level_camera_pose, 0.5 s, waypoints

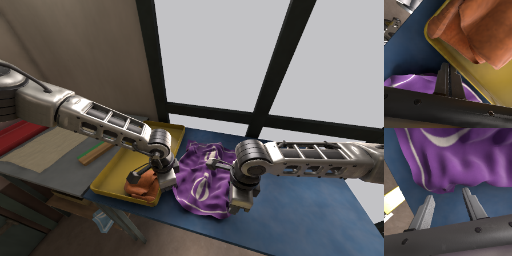R 128 438 183, 0 100 0, 25 0 97, 50. L -85 455 240, 0 100 0, -38 0 93, 2. Base. Head 0 39. Camera 479, 0 63 78, 100 0 0
R532610296500600500525500597050 L479614310500600500462500593002 B500500500 E500500

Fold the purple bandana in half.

R531617296500600500524500597040 L479614310500600500462500593005
